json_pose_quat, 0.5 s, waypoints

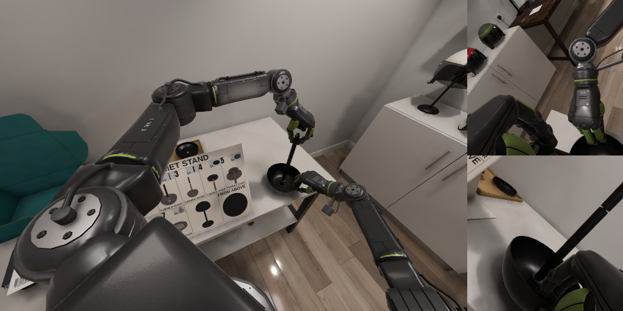R 571 69 50, 10 35 -93, 25 90 37, 0, tips 14 38 124, 23 51 124, 6 52 126, -10 43 56, -22 41 51. L 586 143 273, 0 0 -100, -43 91 0, 6, tips 16 -35 124, 23 -54 123, 6 -59 125, -10 -43 56, -22 -42 51. Base. Head 37 46. Camera 88 50 673, 55 41 -73, 60 -80 0
{"right": {"position": [0.571, 0.069, 0.050], "rotation": [0.023, 0.134, 0.973, 0.185], "gripper": 0.000, "thumb": [0.014, 0.038, 0.124], "index": [0.023, 0.051, 0.124], "middle": [0.006, 0.052, 0.126], "ring": [-0.010, 0.043, 0.056], "little": [-0.022, 0.041, 0.051]}, "left": {"position": [0.586, 0.143, 0.273], "rotation": [0.002, -0.218, 0.976, 0.000], "gripper": 0.006, "thumb": [0.016, -0.035, 0.124], "index": [0.023, -0.054, 0.123], "middle": [0.006, -0.059, 0.125], "ring": [-0.010, -0.043, 0.056], "little": [-0.022, -0.042, 0.051]}, "base": [0.000, 0.000, 0.000], "head": [0.644, 0.810]}

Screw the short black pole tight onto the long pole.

{"right": {"position": [0.571, 0.068, 0.050], "thumb": [0.016, 0.049, 0.120], "index": [0.021, 0.044, 0.121], "middle": [0.006, 0.048, 0.124], "ring": [-0.011, 0.042, 0.056], "little": [-0.021, 0.041, 0.051]}, "left": {"position": [0.587, 0.144, 0.270], "rotation": [0.001, 0.152, 0.988, 0.003], "gripper": 0.000, "thumb": [0.015, -0.038, 0.123], "index": [0.023, -0.053, 0.124], "middle": [0.006, -0.057, 0.124], "ring": [-0.011, -0.043, 0.056], "little": [-0.021, -0.042, 0.051]}}
